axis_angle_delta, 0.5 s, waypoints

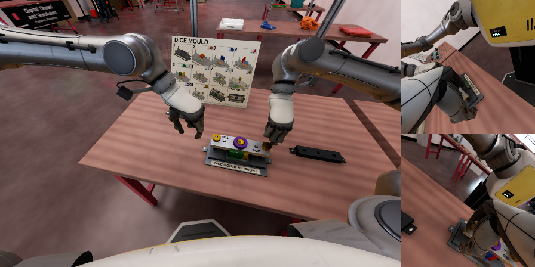R 401 -290 102, 0 0 -100, -95 30 0, 24, tips 14 21 134, 17 75 135, 7 47 80, -11 44 71. L 406 0 152, 0 0 -100, 47 88 0, 23, tips 14 -24 134, 16 -78 136, 7 -47 80, -11 -44 71. Base. Camera 134 -10 473, 64 -7 -77, -10 -99 0

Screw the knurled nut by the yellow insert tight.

right position: -1.6 0.7 0.0; rotation: 0.13 0.88 0.45 0.2; gripper: 3.0; thumb: 0.0 0.0 0.0; index: -0.2 0.8 0.1; middle: 0.0 0.0 0.0; ring: 0.0 0.0 -0.1
left position: -0.1 0.1 0.0; rotation: -0.72 -0.70 0.04 0.1; gripper: 2.2; thumb: 0.0 0.0 0.0; index: 0.0 0.1 0.0; middle: 0.0 0.0 0.0; ring: 0.0 0.0 0.0
base: 0.0 0.0 0.0
